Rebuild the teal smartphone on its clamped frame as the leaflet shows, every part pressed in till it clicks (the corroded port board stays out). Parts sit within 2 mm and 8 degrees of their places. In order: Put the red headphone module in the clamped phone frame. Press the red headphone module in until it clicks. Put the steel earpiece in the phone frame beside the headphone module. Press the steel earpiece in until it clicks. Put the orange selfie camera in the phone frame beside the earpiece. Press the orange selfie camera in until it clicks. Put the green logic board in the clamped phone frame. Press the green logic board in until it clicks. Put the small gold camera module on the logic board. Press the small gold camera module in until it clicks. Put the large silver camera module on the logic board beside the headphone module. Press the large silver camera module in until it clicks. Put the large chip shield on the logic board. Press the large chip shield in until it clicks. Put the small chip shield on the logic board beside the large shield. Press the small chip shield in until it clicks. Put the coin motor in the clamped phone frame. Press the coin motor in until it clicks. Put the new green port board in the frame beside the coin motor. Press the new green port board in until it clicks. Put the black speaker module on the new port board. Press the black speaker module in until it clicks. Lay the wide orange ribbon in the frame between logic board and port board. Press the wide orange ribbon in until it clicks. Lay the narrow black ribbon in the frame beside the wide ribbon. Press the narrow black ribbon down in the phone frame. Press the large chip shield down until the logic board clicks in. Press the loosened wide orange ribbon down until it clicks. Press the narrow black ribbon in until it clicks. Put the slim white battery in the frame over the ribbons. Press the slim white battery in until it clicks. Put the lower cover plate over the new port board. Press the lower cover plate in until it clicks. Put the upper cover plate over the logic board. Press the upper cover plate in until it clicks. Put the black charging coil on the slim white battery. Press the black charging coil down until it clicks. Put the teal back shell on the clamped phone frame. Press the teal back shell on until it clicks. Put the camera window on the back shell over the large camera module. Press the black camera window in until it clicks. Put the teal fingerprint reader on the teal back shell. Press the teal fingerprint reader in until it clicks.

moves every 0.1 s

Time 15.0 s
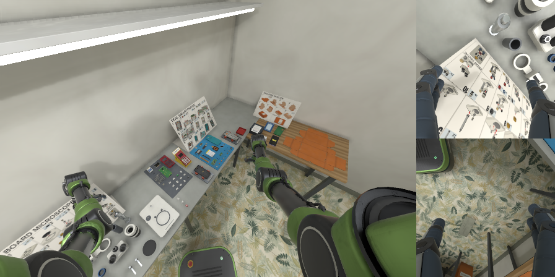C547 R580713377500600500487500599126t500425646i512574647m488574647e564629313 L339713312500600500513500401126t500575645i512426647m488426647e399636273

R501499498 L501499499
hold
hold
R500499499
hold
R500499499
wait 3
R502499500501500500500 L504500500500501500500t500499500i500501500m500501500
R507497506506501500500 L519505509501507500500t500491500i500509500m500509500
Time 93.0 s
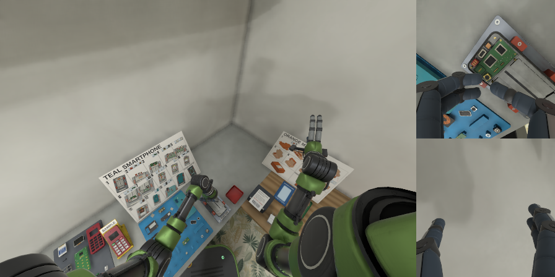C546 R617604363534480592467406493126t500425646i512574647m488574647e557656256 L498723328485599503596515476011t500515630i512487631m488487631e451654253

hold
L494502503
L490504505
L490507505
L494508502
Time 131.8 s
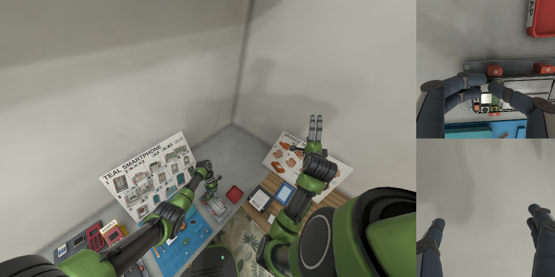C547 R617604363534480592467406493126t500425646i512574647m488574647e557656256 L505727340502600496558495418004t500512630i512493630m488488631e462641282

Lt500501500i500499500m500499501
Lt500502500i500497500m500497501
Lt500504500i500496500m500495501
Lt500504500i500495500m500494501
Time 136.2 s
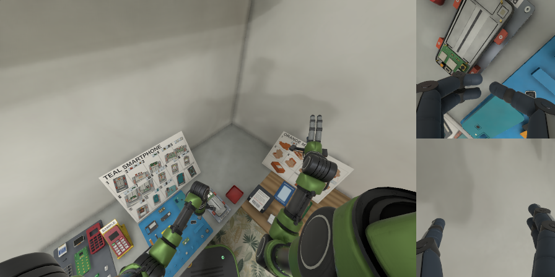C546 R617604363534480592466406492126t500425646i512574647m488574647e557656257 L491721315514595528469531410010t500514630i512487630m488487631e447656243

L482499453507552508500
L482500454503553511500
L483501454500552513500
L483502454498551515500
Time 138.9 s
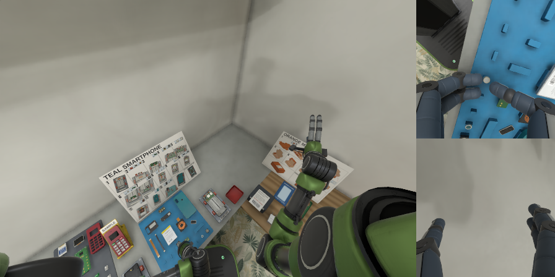C546 R617604364534480592466406493126t500425646i512574647m488574647e557656257 L472732265492600505418491556010t500514630i512487630m488487631e414651225

hold
hold
Lt500495500i500504501m500504500
Lm500505500
Lt500495500i500505500m500505500
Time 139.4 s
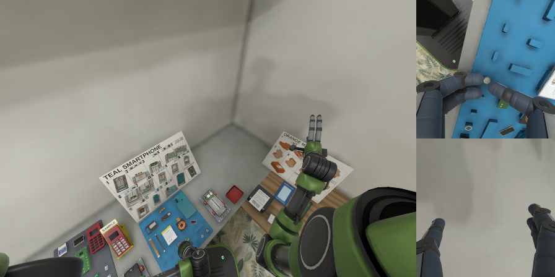C546 R617604364534480592466406493126t500425646i512574647m488574647e557656257 L472732265492600505418491556004t500511630i512489631m488490631e414651225

Lt500495500i500506500m500505500
Lt500499500i500501500m500501500
L499498499t500497498i500502498m500501499
L499497499
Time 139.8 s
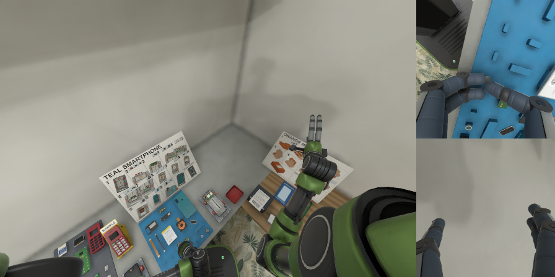C546 R617604364534480592466406493126t500425646i512574647m488574647e557656257 L472732265492600505418491556000t500508630i512491632m488493631e414651225

L499493499t500496498i500504498m500502499
L500490499
L500487499t500497499
L500487500
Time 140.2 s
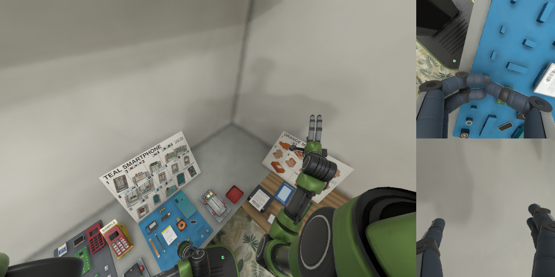C546 R617604364534480592466406493126t500425646i512574647m488574647e557656257 L472729265492600505418491556000t500508630i512490632m488495630e413651225

L500490500
hold
hold
L500500499
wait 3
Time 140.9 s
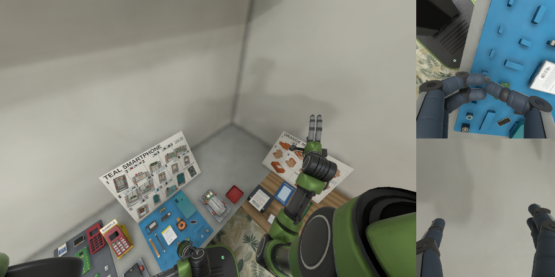C546 R617604364534480592466406493126t500425646i512574647m488574647e557656257 L472727265492600505418491556000t500508630i512491632m488495630e412651225

L506490506500501500500
L513482513
L523482523500503500500
L530490530500504500500
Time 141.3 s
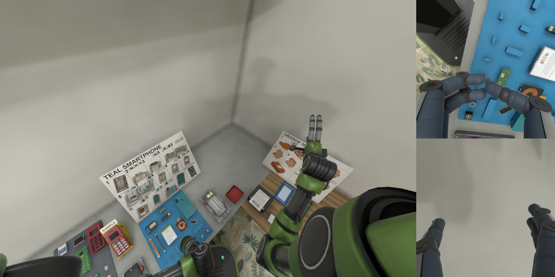C546 R617604364534480592466406493126t500425646i512574647m488574647e557656257 L477722270492600505419491558000t500508630i512491632m488495630e416652225

L536496536501504500500
L538499537501504500500
L538499538501505500500
L537500537500505500500
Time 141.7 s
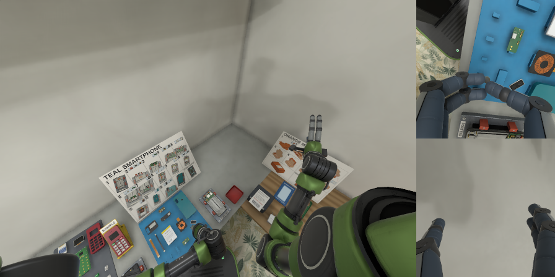C546 R617604364534481592467406493126t500425646i512574647m488574647e557656257 L490722283493600506422491562000t500508630i512491632m488495630e430655229

L537500538500505500500
L537499537501505500500
L537499537501505500500
L537499537501504500500
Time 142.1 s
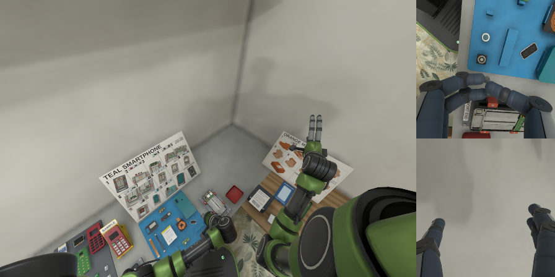C546 R617604364534481592467406493126t500425646i512574647m488574647e557656257 L503722296492600506426490567000t500508630i512491632m488495630e445656236

L537499537501504500500
L536499536501504500500
L530502530500504499500
L523504523500503499500
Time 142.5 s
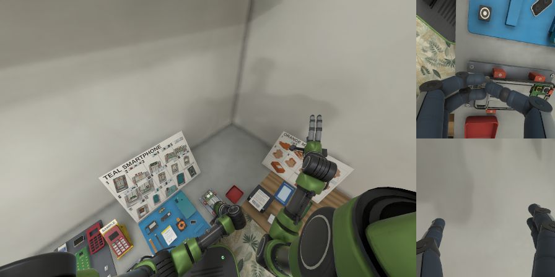C546 R617605363535481592467406493126t500425646i512574647m488574647e556656257 L514723308493600506429490570000t500508630i512491632m488495630e458654245

L512504513
L505502505
hold
hold
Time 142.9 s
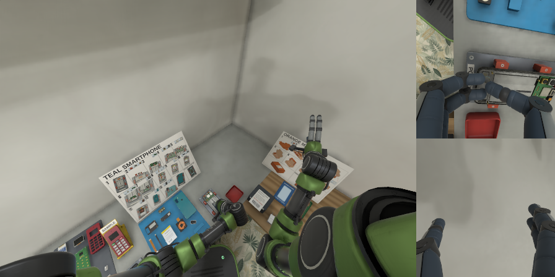C546 R617604363534480592467406493126t500425646i512574647m488574647e557656256 L517724310493600506430491571000t500508630i512491632m488495630e462653248

hold
hold
L500504499
L499509499
L499510499
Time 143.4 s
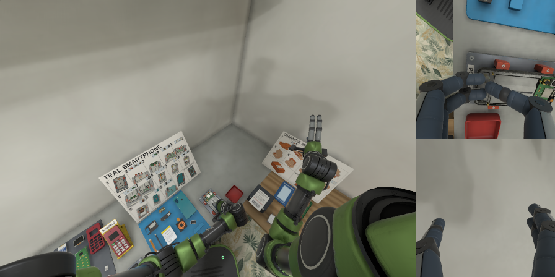C546 R617604363534480592467406493126t500425646i512574647m488574647e557656257 L517725310493600506430491571000t500508630i512491632m488495630e462653248

L499508499
hold
L500502499
hold
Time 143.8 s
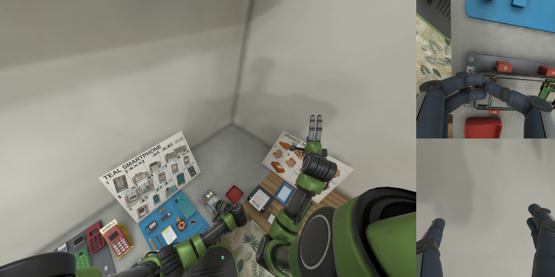C546 R617604363534480592467406493126t500425646i512574647m488574647e557656257 L517727310493600507430491571000t500508630i512491632m488495630e463653248

L499501499t500498499i500504498
Lt500499499i500501499
Lt500501500i500499501m500499500
Lt500502500i500497501m500497500
